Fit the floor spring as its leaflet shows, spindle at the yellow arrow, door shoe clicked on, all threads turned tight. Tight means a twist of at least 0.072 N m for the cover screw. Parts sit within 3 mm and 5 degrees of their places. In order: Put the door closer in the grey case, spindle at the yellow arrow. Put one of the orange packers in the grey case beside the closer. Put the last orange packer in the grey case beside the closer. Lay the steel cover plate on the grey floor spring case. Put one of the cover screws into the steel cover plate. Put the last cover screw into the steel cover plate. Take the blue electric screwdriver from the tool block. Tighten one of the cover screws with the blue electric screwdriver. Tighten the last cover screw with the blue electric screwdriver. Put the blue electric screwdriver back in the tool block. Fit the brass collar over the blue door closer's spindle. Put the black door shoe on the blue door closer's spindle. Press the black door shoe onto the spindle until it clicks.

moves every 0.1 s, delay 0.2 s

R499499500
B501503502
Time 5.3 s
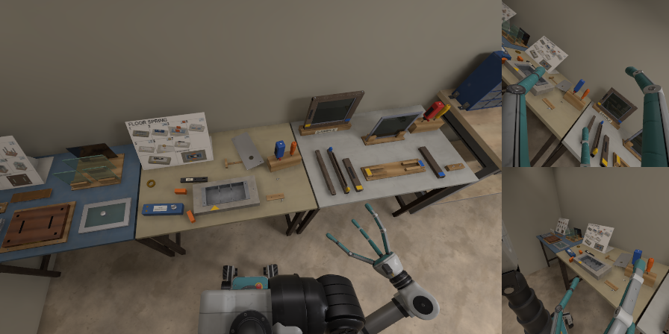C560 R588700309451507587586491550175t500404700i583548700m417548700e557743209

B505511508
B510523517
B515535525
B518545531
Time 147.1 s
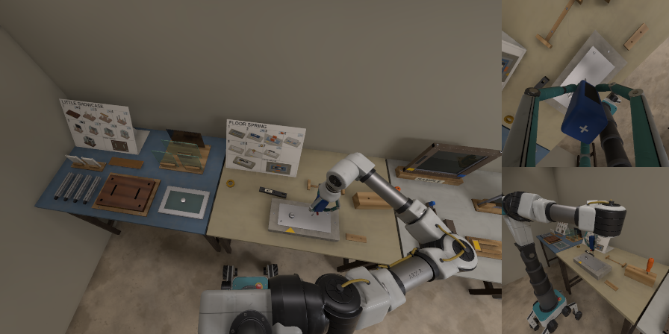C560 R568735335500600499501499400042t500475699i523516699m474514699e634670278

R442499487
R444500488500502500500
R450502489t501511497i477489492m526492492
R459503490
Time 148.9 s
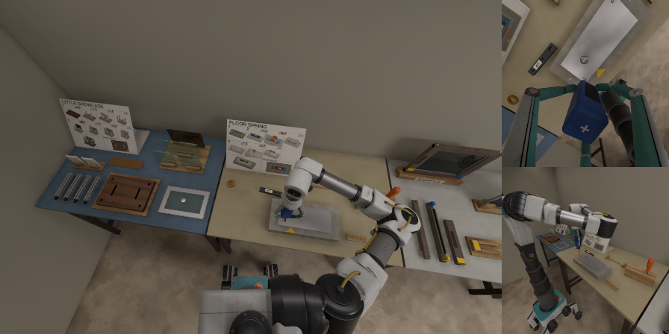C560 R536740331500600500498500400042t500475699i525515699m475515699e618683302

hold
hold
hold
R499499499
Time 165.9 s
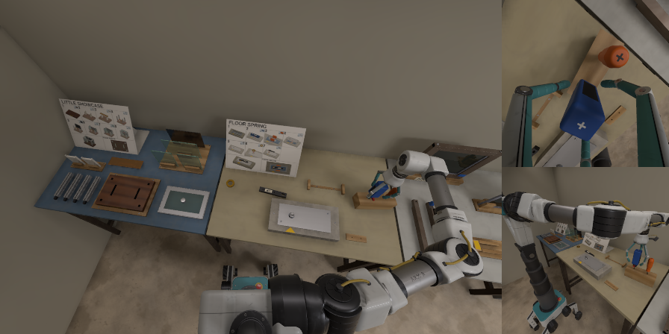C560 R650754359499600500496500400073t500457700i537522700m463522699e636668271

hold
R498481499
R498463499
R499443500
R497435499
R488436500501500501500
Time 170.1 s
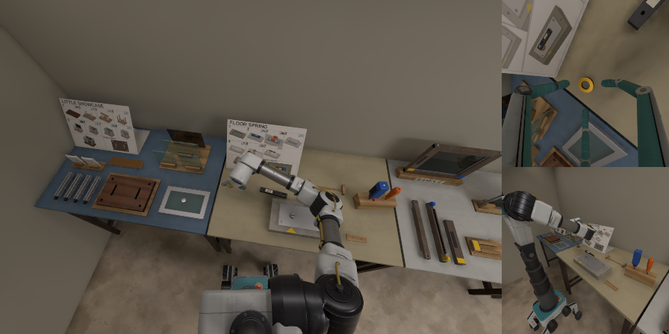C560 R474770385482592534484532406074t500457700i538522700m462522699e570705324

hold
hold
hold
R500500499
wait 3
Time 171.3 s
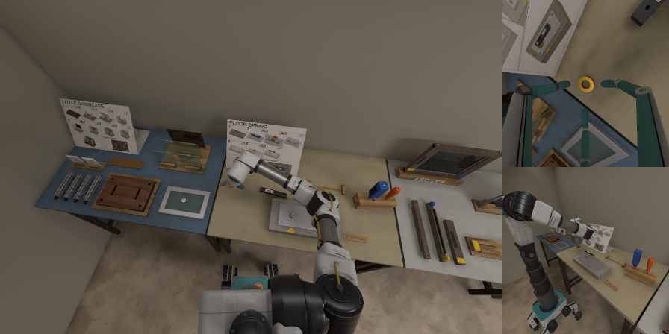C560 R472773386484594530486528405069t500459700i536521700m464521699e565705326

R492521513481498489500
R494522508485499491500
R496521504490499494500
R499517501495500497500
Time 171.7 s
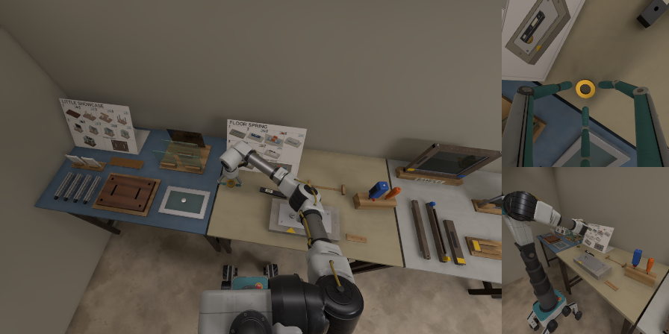C560 R470780390495599510490509401063t500462700i533519700m467519699e546700330

R500511500
hold
R500502499
hold
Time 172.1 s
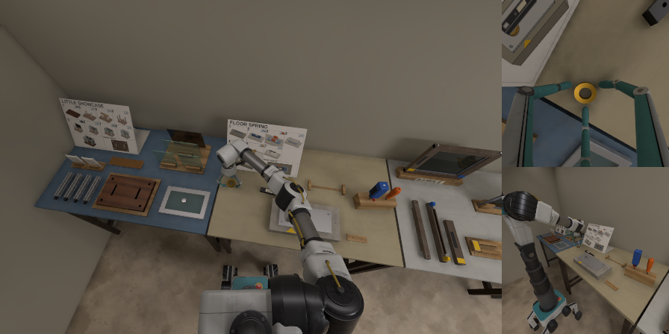C560 R471786391500600500491500400064t500462700i533519700m467519699e536698330

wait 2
Rt500505500i496497500m504498500
hold
Rt500505500i496497500m504498500
Rt500506500i495498500m504497500
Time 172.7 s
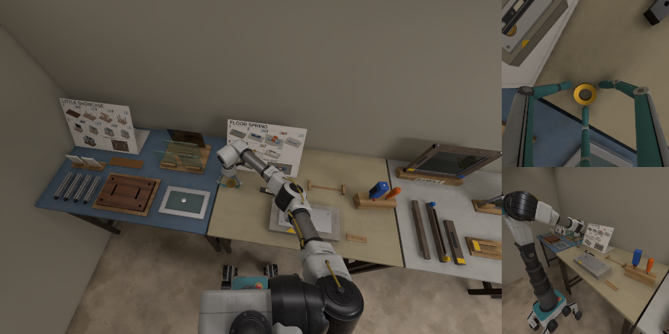C560 R471787391500600500491500400059t500465700i532518700m469518699e536698330

Ri495498500m504497500
Rt500506500i495498500m504497500
Rt500506500i496497500m504498500
Rt500501500i496497500m499500500
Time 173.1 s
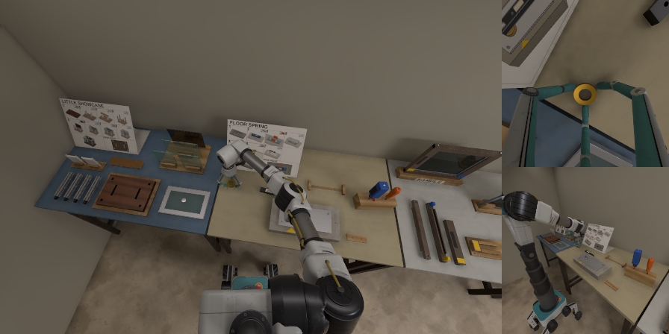C560 R471787391500600500491500400049t500471700i528516700m473516699e535698330

Ri496497500m499500500
Rt500505499i495497499m505497499
R499500499t500510497i491495497m511494497
Rt500513496i486492495m516491495
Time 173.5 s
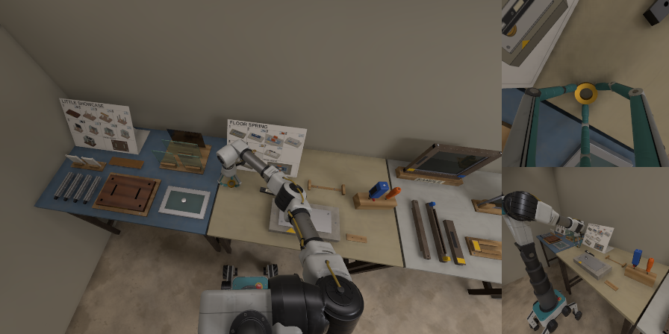C560 R470787391500600500491500400044t500473700i525514700m473515700e535698330

Ri485491495m514492496
Ri486491496
Rt500510498
hold
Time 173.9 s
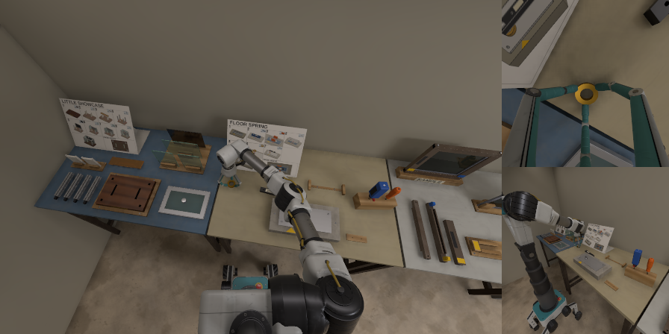C560 R470787391500600500491500400040t500476699i524514699m476514699e535698330

hold
R499496499
R499493499
R501487498
R504482496i485492496m514493497
R513477491
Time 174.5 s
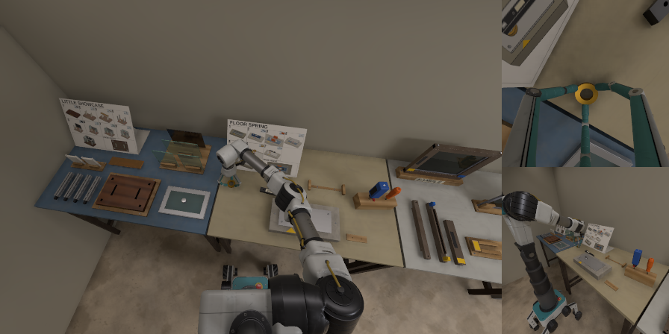C560 R470786391500600500491500400040t500476699i524514699m476514699e536698330

R524474484
R537474476
R546476469
R552478466
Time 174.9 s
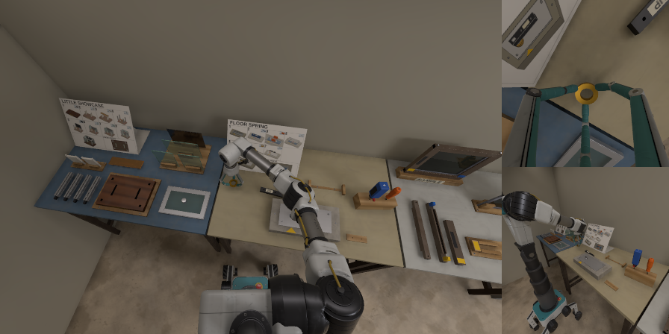C560 R476779388500600501491501400040t500477699i524514699m476514699e544698331

R554480464499501500500
R554482463
R555484463i486492496m515494496
R555485463499501499500
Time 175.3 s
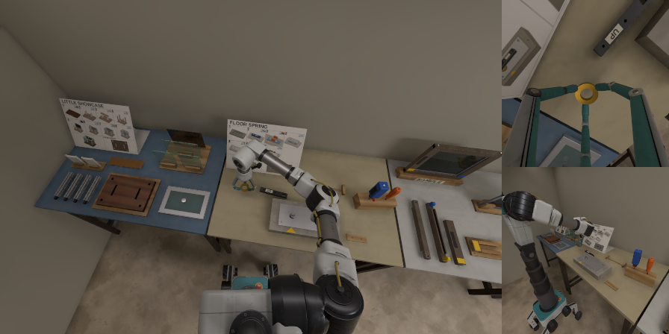C560 R495772375499600501490501400040t500477699i524514699m476514699e571700327

R556486463
R555487463
R555488464499501500500
R556489463
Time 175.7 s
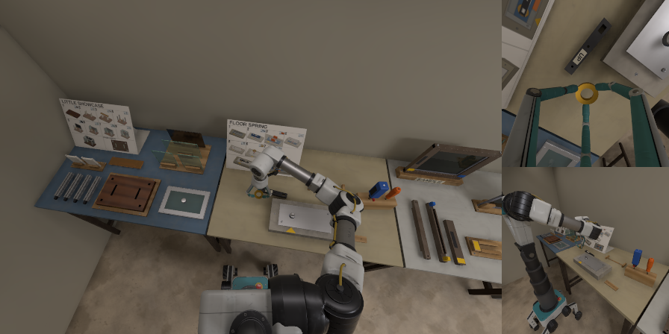C560 R513767363500600501489501401040t500477699i525514699m476515699e591698319

R556490463
R556491463
R555493463499501499500
R552495466
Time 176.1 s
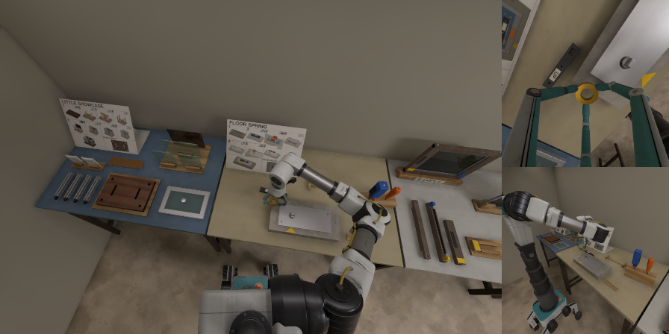C560 R529765353499600501489501401040t500477699i525514699m476515699e604696310

R546497469
R534499477i485493496m514492496
R523501484
R512501491
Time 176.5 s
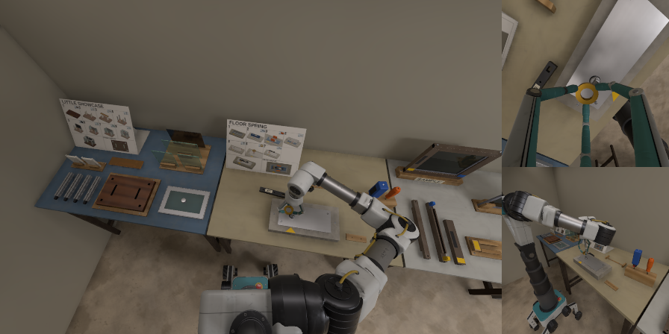C560 R547763341500600501488501401040t500477699i525514699m476515699e622689293

hold
hold
hold
hold
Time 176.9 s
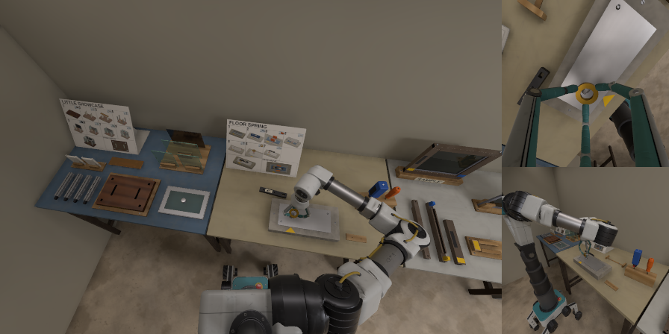C560 R550764339500600500488500401040t500477699i524515699m476515699e624688290

hold
R499499499
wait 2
R498501499
R497504500
R497507501
R497509501
R498512501t501509498i485493496m514494496
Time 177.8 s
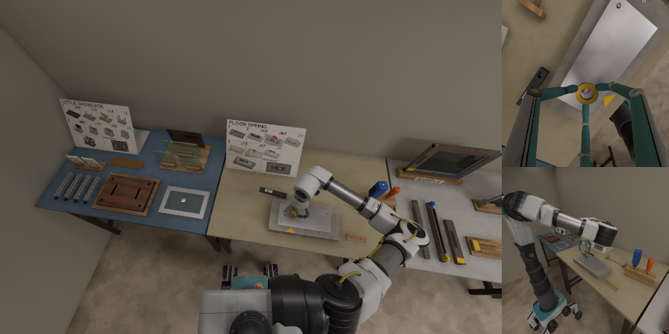C560 R550766339500600500488500401040t500477699i524515699m476515699e624689291

R499514500
R499516499
R499515499
R499512499
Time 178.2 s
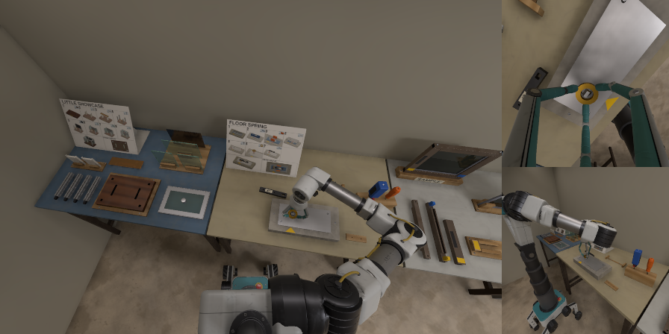C560 R550770340500600500488500401040t500477699i524515699m476515699e623691291

R499507499
hold
hold
hold
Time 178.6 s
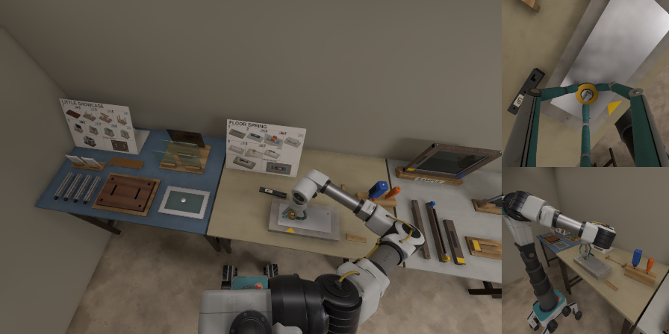C560 R550774340500600500488500401040t500477699i524515699m476515699e622692290

R499499499t501506498i489495497m511495497
Rt500502499i496498499m504498499
Rt500499500i501500500m499500500
Rt500499500i501501500m499501500
Rt500498500i501501500m499501500
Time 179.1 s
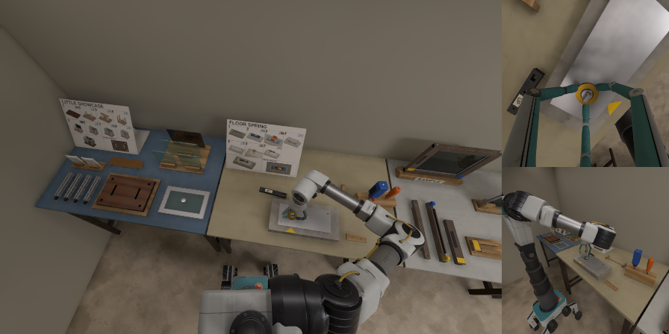C560 R550774340500600500488500401042t500476699i525515699m475515699e622692290

Rt500498500i502501500m498501500
Rt500493500i504502500m495503500
Rt500491500i505503500m494503500
Ri503501500
Ri501500500m499500500
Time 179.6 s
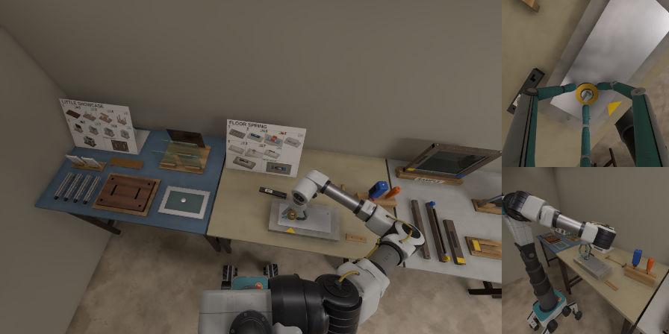C560 R550774340500600500488500401055t500468699i530518699m470518699e622692290

Rm501499500
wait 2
R498486500501496500500
R496474502503490500500
R493472507505479500500
R491479510507469500500
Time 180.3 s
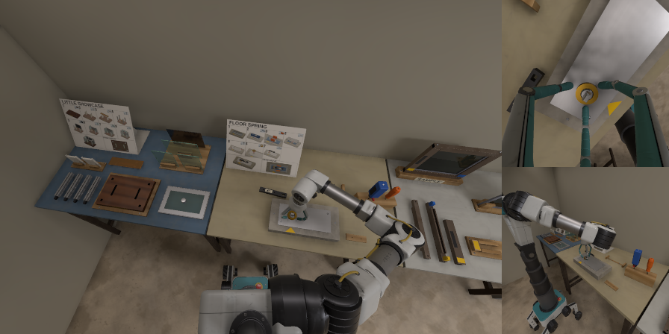C560 R549772340500600500490500401058t500465699i531518699m469518699e623691290

R489488513508463499500
R489493513508460498500
R488495512508459497500
R489496512508459496500
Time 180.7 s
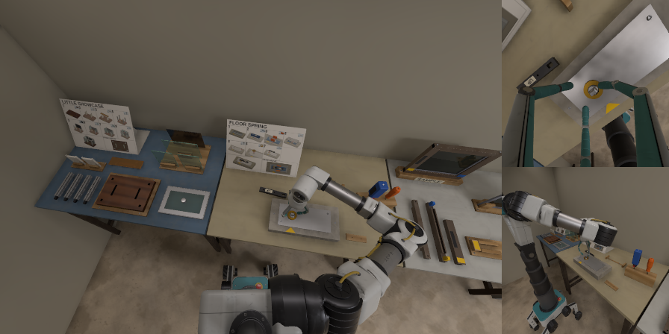C560 R547766344499600508524508403058t500465699i531518699m469518699e623688292

R489497511508459495500
R489498511508459495500
R490498511508459494500
R490499511508460493500
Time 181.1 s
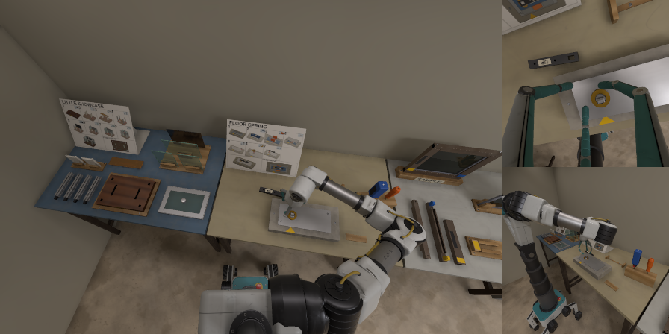C560 R543765349498599516566514426058t500465699i531518699m469518699e622687294

R491499510507460492500
R490499510507460492500
R491499510506460491500
R491499511506460490500
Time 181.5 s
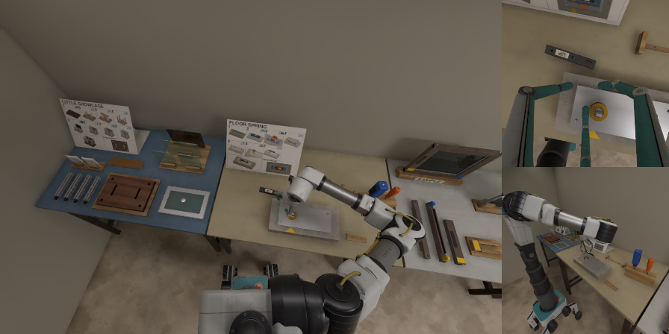C560 R540765353496597523593512465058t500465699i531518699m469518699e621686296

R490499511506460489500
R490500511506460489500e497491509
R490500511506460489500
R490500512505460488500
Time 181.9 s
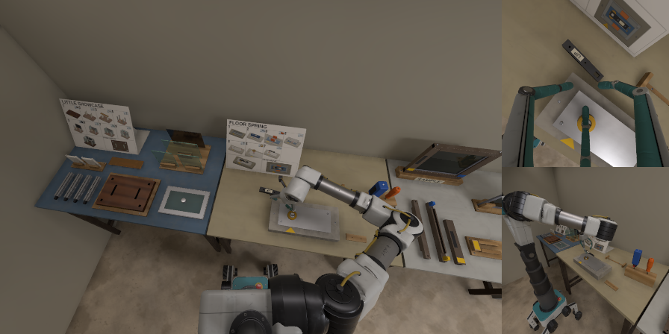C560 R538765357496596528599501510058t500465699i531518699m469518699e620685299

R490500512505460488500
R489500513504460487500
R488500513504460487500
R488500514504461487500
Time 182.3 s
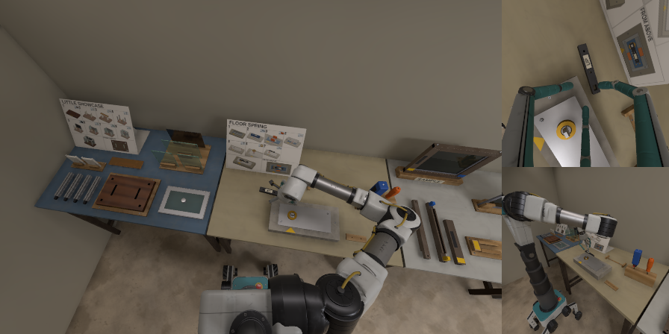C560 R535765362495595531584487553058t500465699i531518699m469518699e617682303

R487501514503464488500
R488500515503468489500
R489501513502475491500
R491500510501482493500
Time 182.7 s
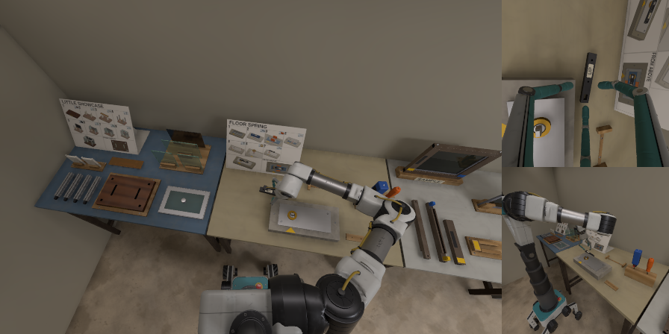C560 R531765366495594533555475580058t500465699i531518699m469518699e615681307

R494500505501489496500
hold
hold
hold
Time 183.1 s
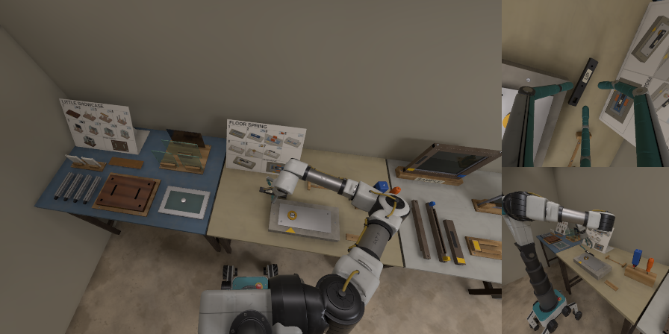C560 R529766370495594533531470590058t500465699i531518699m469518699e612680311

hold
R499507506495500499500t500503500i496497500m503497500
R498516513489500498500i495497499m505497499
R497525518484500497500t500501500i499499500m501499500
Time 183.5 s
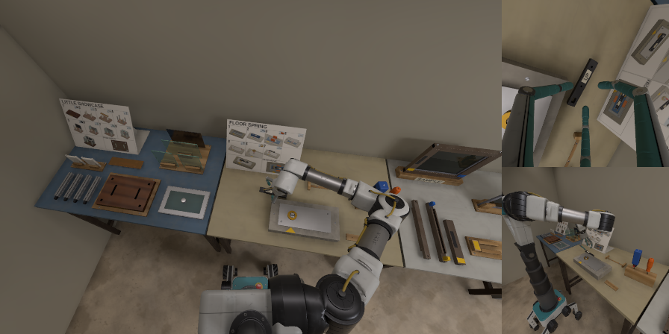C560 R529766371495594533530470591058t500465699i531518699m470518699e612680311

R496528520481500497500t500501500i498499500m502499500
R496530518480500497500t500506499i493496499m507496499
R496531515481500497500t500501500i499499500m502499500
R497529510486500498500i502501501m498501501
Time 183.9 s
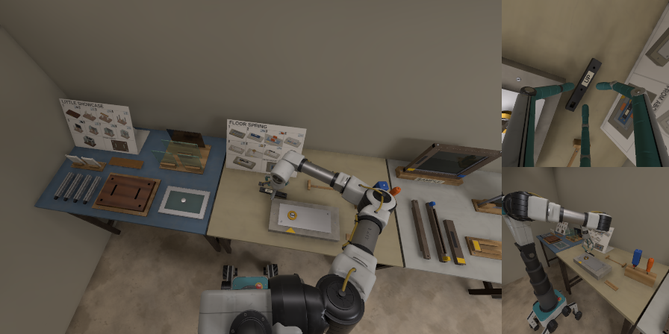C560 R528776376498599512529489595046t500470699i525515699m475515699e601684318

R498524504
R500517500
R500511499
R500506499
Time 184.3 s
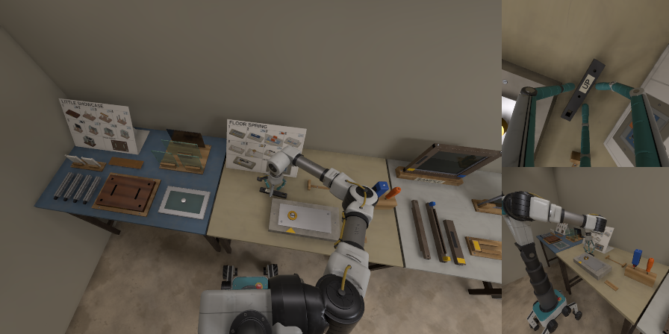C560 R528785377500600499529501596049t500469699i527515700m473515700e594688322

hold
R499500499
hold
R499499499
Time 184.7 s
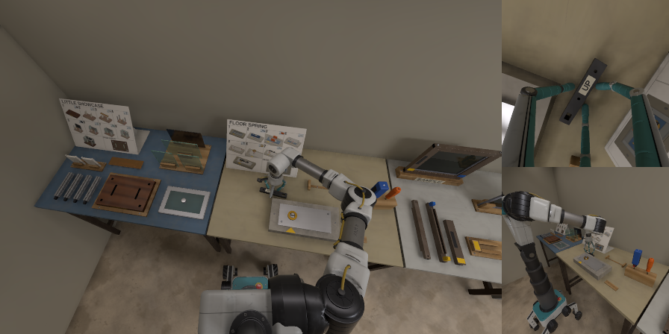C560 R528787378500600500529500596049t500469699i527515700m473515700e593689322

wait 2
Rt500504501i495497500m505497500
hold
Rt500505500i495497500m505497500
Rt500506500i495497500m505497500
Rt500506500i495497500m505497500
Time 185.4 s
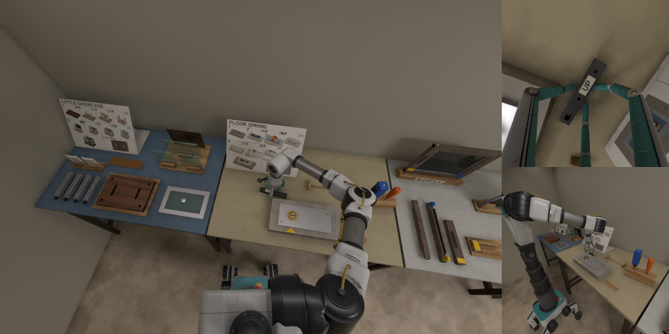C560 R528787378500600500529500596040t500472700i522513700m478513700e593689322

Rt500501500i495497500m505497500
Ri500500499m505496499
Rt500500499m506496499
Rm505496499
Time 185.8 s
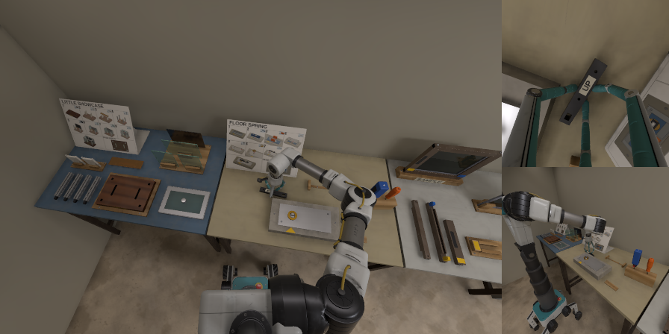C560 R528787378500600500529500596032t500474700i518511700m483511700e593689322

Rm501498499
Rt500507499i495496499m504496498
Rt500511497i489493497m510493496
Rt500513496i487492496m513491495
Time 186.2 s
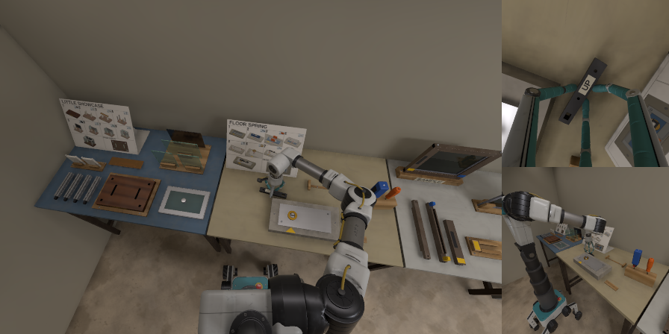C560 R528787378500600500529500596031t500474700i518511699m485510699e593689322

Ri490493496m511490495
Rt500512497i495492498m508489497
Rt500511497i497492498m506489497
Rm505488497
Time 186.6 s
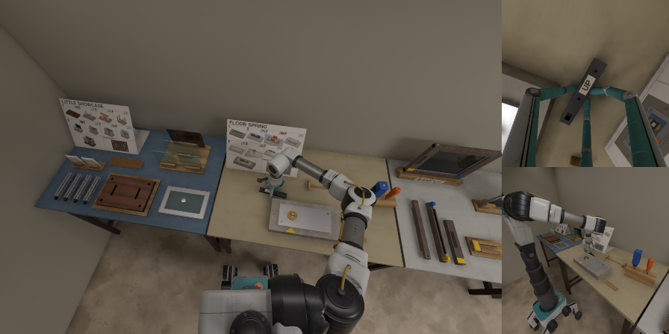C560 R528787378500600500529500596023t500476699i512510697m490510698e593689322

hold
hold
R499495499i498493498m504488496
R500492499
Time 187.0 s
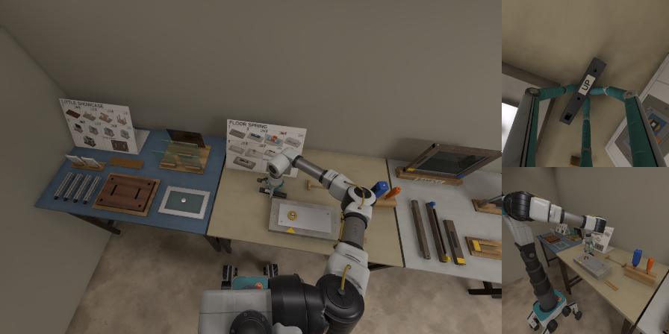C560 R528787378500600500529500596023t500475699i512509698m489509698e593689322

R503488502500503500500
R509485506500507500500t500513497i499493499m503488497
R519482511500516500500
R529479515500525500500
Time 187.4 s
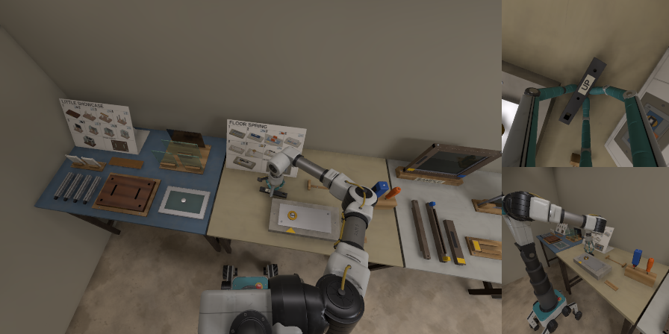C560 R529784378500600500531500595023t500474699i512508697m489508698e594688322

R536477513500533500500i500493499
R538477509500537500500
R537478503500539499500
R535479498500539499500i501492499m503489498
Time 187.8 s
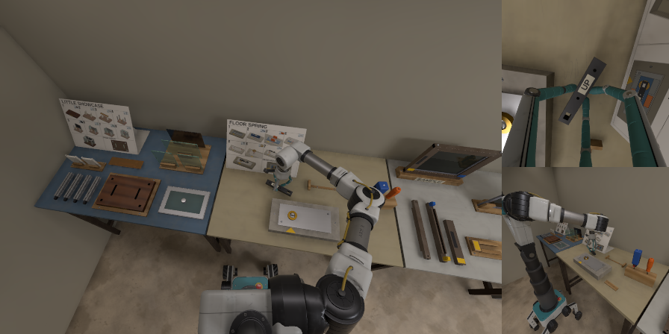C560 R540778383500600500561500580023t500474699i512508697m489508698e600685319

R532480493500539500500
R531481490500539500500
R529482487500540500500
R527484484500540500500
